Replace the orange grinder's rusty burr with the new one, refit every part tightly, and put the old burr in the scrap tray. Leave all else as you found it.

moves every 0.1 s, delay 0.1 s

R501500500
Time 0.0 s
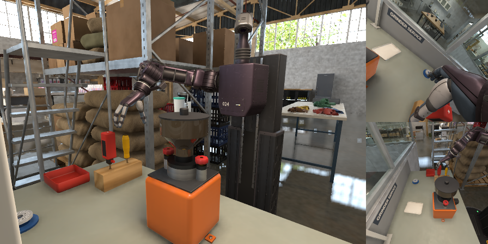C510 R459535421500600500428500431081t513490603i518589604m503590605r489590602l476588586e462483504

R501498500
R502492500e500493500
R502484500e500485500
R502478500e500479500
R501474500e500476501
R501471500e500475501
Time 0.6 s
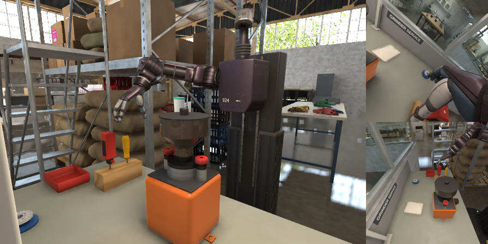C510 R459529421500600500428500431081t513490603i518589604m503590605r489590602l476588586e462477504

R501473499e500476501
R502477499e500477500
R502478500e500478500
R501477500e500478501
R501477500e500478501
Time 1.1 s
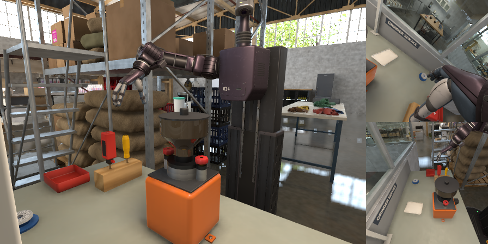C510 R459515421500600500428500431081t513490603i518589604m503590605r489590602l476588586e462465505

R501478500e500478500
R502479500e500478500
R502483499e500480500
R502489499e500487500
R501496500
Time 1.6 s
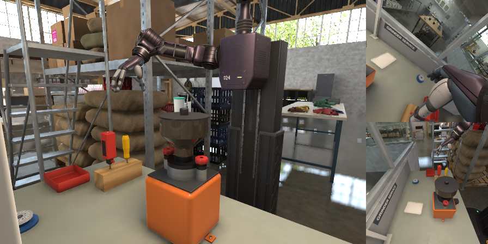C510 R459504421500600500428500431081t513490603i518589604m503590605r489590602l476588586e462453504

hold
hold
hold
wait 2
Rr500495501l500499500
Ri501500500m501500500r500472498l501485506
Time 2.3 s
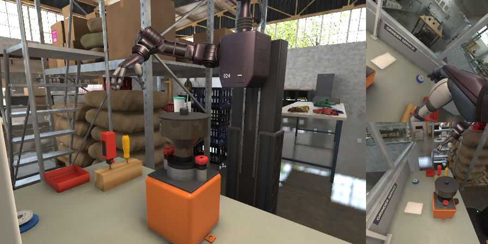C510 R459503421500600500428500431081t513490603i518589604m503590605r489590602l476588586e462452504

Ri502500500m502500500r501448478l504459500
Rr502454460l506448478
Rr501476459l504464462
Rr501494478
Rl500500484
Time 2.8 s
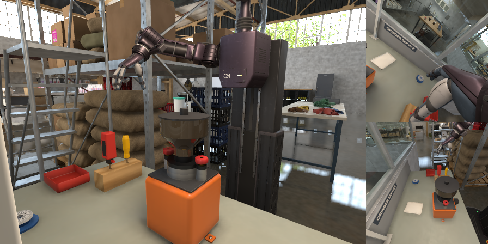C510 R459503421500600500428500431081t513490603i520589604m505590605r491534566l482533568e462452504

Rr500500496l501500495
Rr500500496l501500496
R503500498
R505502496499499499500
R508504493497498498500
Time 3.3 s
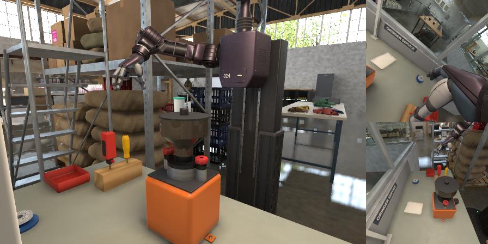C510 R459503421500600500428500431081t513489603i520589604m505590605r492534556l482533550e462452504

R512506490496498498500e498511496
R515507487495498497500e497517495
R518508485493497495500e497521496
R520509484492497494500e498522496
R523510483491497493500e499525494
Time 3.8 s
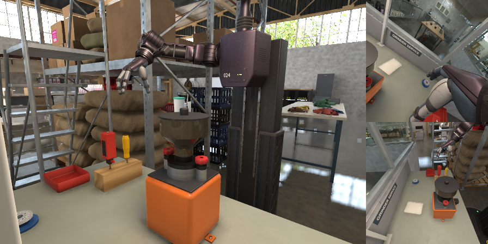C510 R465507415506599492431498428081t513489603i520589604m505590605r492533556l482533550e461458502

R525510482490497492500
R527509481488497491500
R529508481487498490500e502539498
R528506483486499488500e505548499
R525505485485501487500e508546501
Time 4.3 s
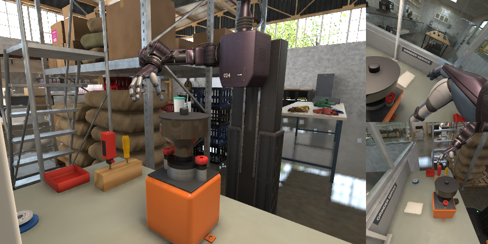C510 R479512405522594474434494425081t513489603i520589604m505590605r492533556l482533550e461473498

R524503487484502486500e510544503
R521501490484504485500e513545506
R516500493484506484500e516545509
R510500497484508484500e520545513
R503501502484509484500e524545517
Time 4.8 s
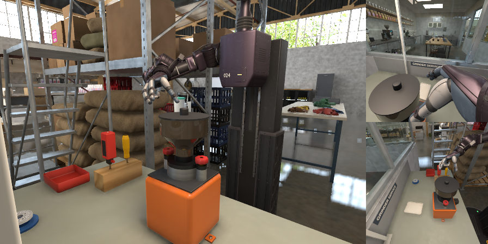C510 R490512398543574447428492431081t513489603i520589604m505590605r492533556l482533550e467497500

R498501506484511484500e528544520
R491503511485514485500e531541523
R485506517487516486500e534537526
R481510523488517487500e537534529
R477513529489518489500e539530531
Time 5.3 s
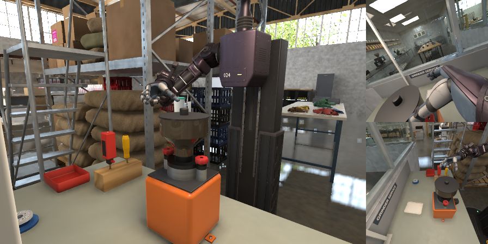C510 R487513402544543421413498451081t513489603i520589604m505590605r492533556l482533550e482519511

R475516535491519490500e540525533
R474518541493519492500e542519534
R475520545495519494500e543514534
R477520549497519496500e542509534
R479520552499519497500e541504533
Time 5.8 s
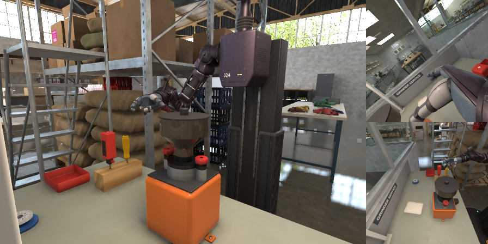C510 R472520421519523405402508482081t513489603i520589604m505590605r492533556l482533550e503530529

R481519554500518498500e540500532
R485517554501517500500e538496530
R488515553503515501500e535493528
R491512550504513502500e532490525
R493510546504512502500e529488522
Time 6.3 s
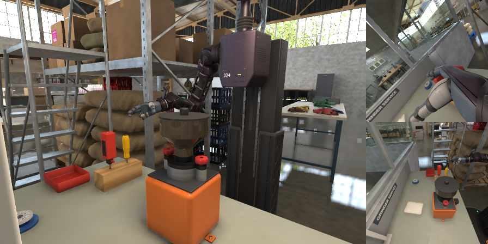C510 R461530451489524403401510513081t513489603i520589604m505590605r492533556l482533550e524529546

R496507542505510502500e525488520
R497505538505508503500e522488517
R498503532505507503500e519489514
R499502527504506502500e515489511
R500501521503505501500
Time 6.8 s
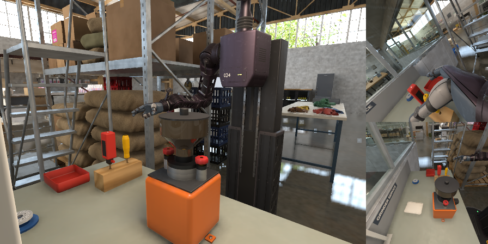C510 R458533474472531409405503531081t513489603i520589604m505590605r492533556l482533550e536522557

R500500515503503501500
R500500509502502501500
R500500503
hold
hold
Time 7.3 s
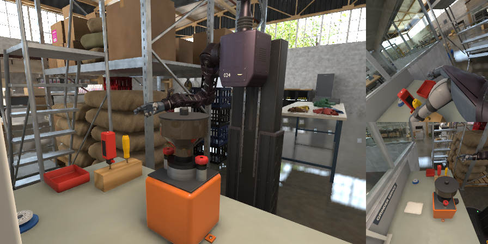C510 R458534482466534412407500536081t513489603i520589604m505590605r492533556l482533550e541519560

hold
hold
R500500498
R500500497
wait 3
R501500499 B500503501
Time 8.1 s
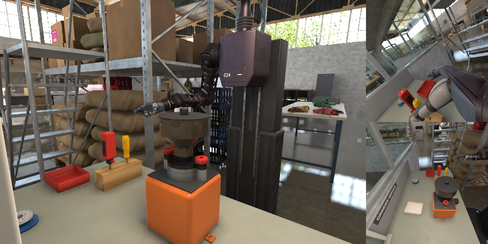C510 R458534481466534412407500536081t513489603i520589604m505590605r492533556l482533550e541520559

B500512504
B501525509
B501539513
B501550516
B501558519
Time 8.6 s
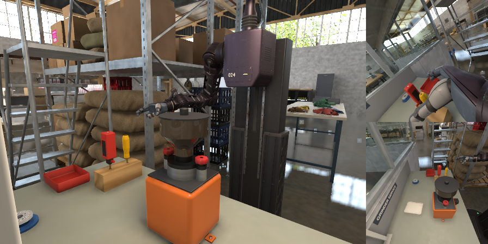C510 R464534472469534411406501534081t513489603i520589604m505590605r492533556l482533550e546520551

B501561520
B501563521
B501561520
B501556519
B501549517
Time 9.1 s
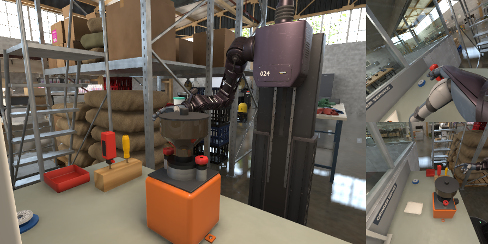C510 R489534439475534409404500527081t513489603i520589604m505590605r492533556l482533550e564520525

B501539513
B501528509
B500514505
hold
hold
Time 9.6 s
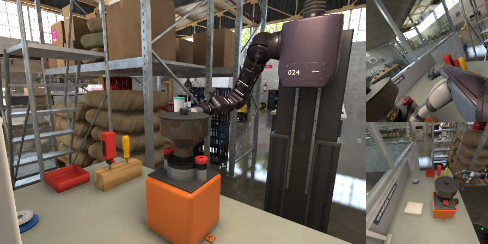C510 R505533421479534408403500522081t513489603i520589604m505590605r492533556l482533550e575520511

hold
hold
hold
R505501488t500506501i500492501m500493500
R507503478t500511501m500489500
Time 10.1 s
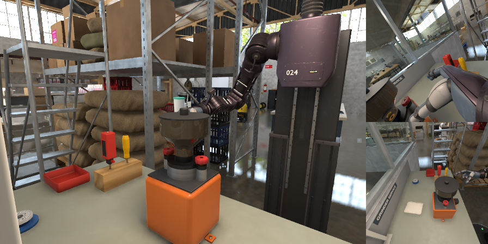C510 R504534422479534408403500522081t513489603i520589604m505590605r492533556l482533550e575520511

R509505468t500508501i500494501m500495500
R511506464t500505500i500496500m500495500
R511505468t500511501i500493501m500494500r500500499
R509503476501499501500t500501500i500498500m500498500r500501500
R505502487e496505492
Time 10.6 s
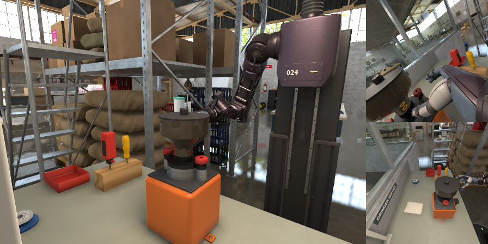C510 R509536407479534408403500522064t513502605i520578606m505579605r492533555l482533550e576530498

hold
R500500499
hold
hold
hold
hold
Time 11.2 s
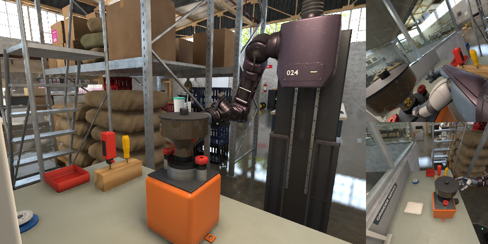C510 R510537404480534408402499522066t513500605i520578606m505579605r492534556l482533550e575532496

hold
hold
R500500500
hold
R500500500
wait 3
R498505486
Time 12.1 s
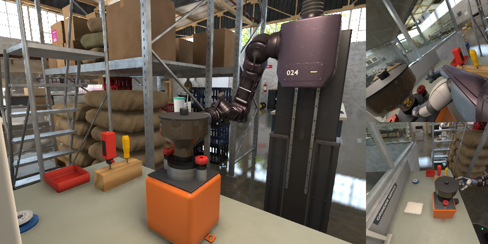C510 R510537404480534408402499522066t513500605i520578606m505579605r492534556l482533550e575531497

R496510473500500499500
R494512465
R494513464
R495512469500501500500
R496509475e495507476
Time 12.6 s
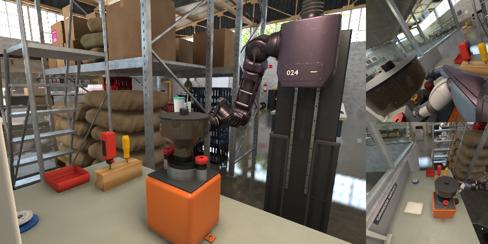C510 R507542391480534408402500522066t513500605i520578606m505579605r492534556l482533550e573538483

R497507480e494504482
R496506483
R498504490
R500502496
hold
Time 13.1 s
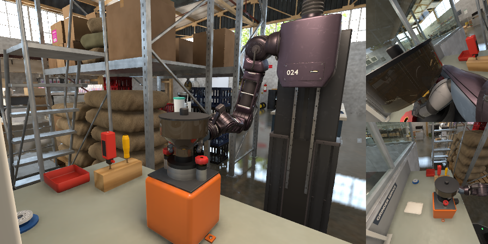C510 R505545381479534408403500522066t513500605i520578606m505579605r492534556l482533550e571541473

Rt500506500i500496500m500494500
Rt500512500i500490500m500488500
Ri500490500m499488500
Rt500511500i500490500m499488500
Rt500503500i500499500m499499500
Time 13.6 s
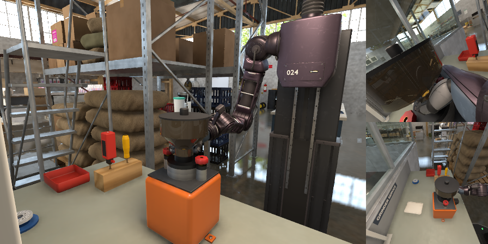C510 R505545381479534408403500522049t513509605i520571606m506570605r492534556l482533550e571541473

Rt501515498i500495499m499494498r500500498l500500499
Rt502527495i499489499m499489497l500500498
Rt502529493i499487498m499487496r500500497
Rt502531492i499483498m499483496l501500498
Rr500500498l501500498
Rr500500498
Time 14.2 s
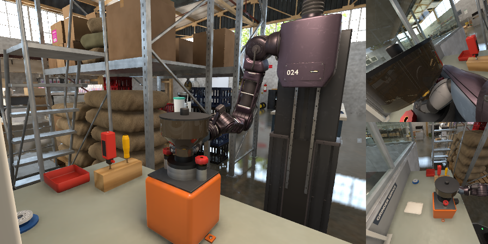C510 R505545381479534408403500522045t513511605i520569605m506569605r492534552l483533547e571541473

Rr500500498l500500498
hold
R501498499r500500498l500500498
R501491499
R501483499
R501480500r500501498l500501499
R501480500
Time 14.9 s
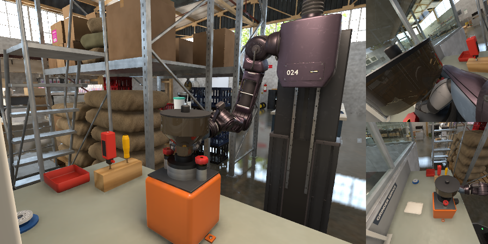C510 R505542381479534408403500522045t511511605i520569605m505569605r492534549l482533544e570540473

R501487499
R501495499
hold
hold
R492499511500502500500t505531491m500484496r499501499l500501499
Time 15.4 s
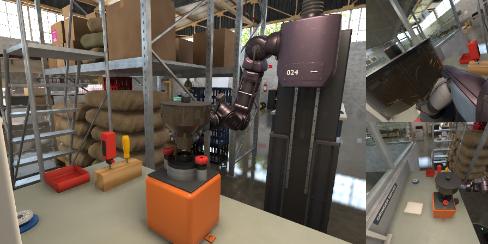C510 R505537381479534408403500522045t511511605i520569605m505569605r492535548l482534543e568540473

R482499523500504500500e493495516
R474499534500507500500e492492521
R470500539500508500500e493491522
R468500541500509500500e494491521
R469500541500509500500e494491520
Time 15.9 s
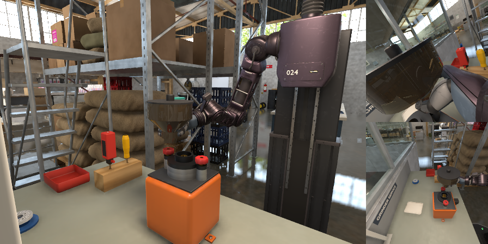C510 R493537397470534411405501532045t512511604i520569606m506569605r491536547l482535543e565537482

R468501541500509500500e495491518
R469506539500508500500e497493513
R475521531500507501500e504499504
R483537522500506501500
R492547511
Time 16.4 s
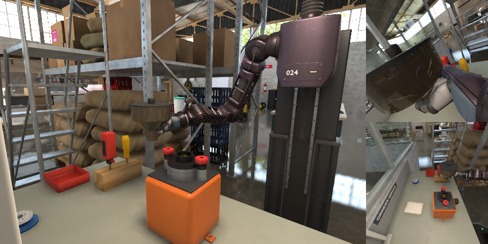C510 R477543417458534416411500545045t512511604i520569606m506569605r491536547l482535543e564533489

R498551503
R501553499
R501554499
R501554499
R501552500
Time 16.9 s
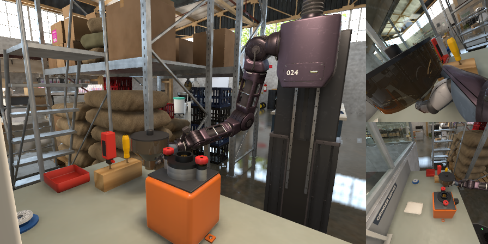C510 R475571419456534417411500546045t512511604i520569606m506569605r491536547l482535543e572540475

R501548499
R501542499
R502530499
R502518500
R501513500
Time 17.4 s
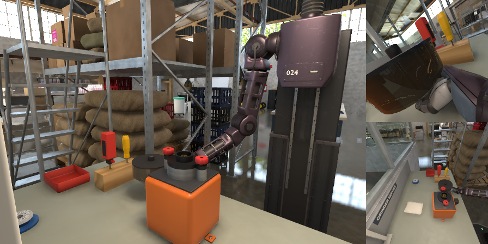C510 R475593418456533416411500546045t512511604i520569606m506569605r491536547l482535543e569543457

R500511500e490498489
R500506500
R501502499
hold
hold
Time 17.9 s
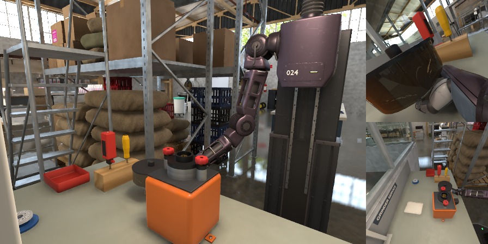C510 R475597418456534417412500547045t512511604i520569606m506569605r491536547l482535542e565542453

Rt502516498i499492499m500492499
Rt499500500i500499500m500499500
Rt500498500i500502500m500502500
Rt500497500i500504500m500504500
Rt501489500i500511500m500511500r500500501l500499501
Rt501488499i500513499m500511500r500499505l500498505
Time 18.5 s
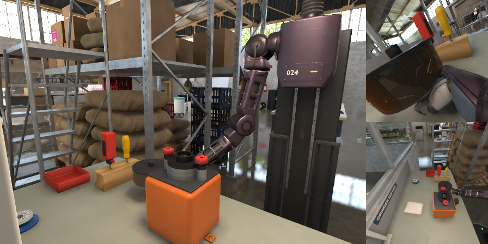C510 R475597418456534417412500547051t512508604i520571606m506571605r491536547l482535542e565542453

Rt501493500i500507500m500505500r500500504
Rt500499500i500499500r500499503l501498505
Rr500498503l501500506
Rt500502500i500497500r500499504l500500506
Rr500499502l500501505
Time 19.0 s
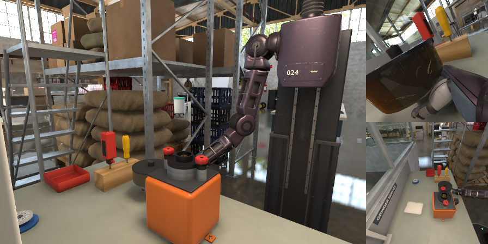C510 R475597418456534417412500547068t513499604i520580606m506579605r491534552l482532549e566542453

Rr500500501
Rr500500501
R504500507
R511498521
R518492534
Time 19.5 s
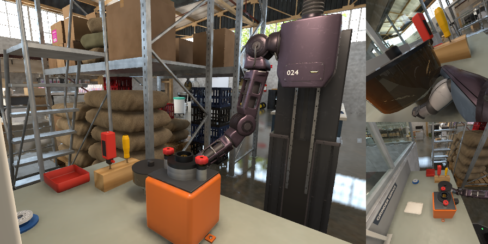C510 R476597421456534417412500547066t513500604i520579606m506579605r491534556l483533553e566542454

R523483542l500500499
R525473539l500499498
R526463530
R524455515l500500498
R522450499
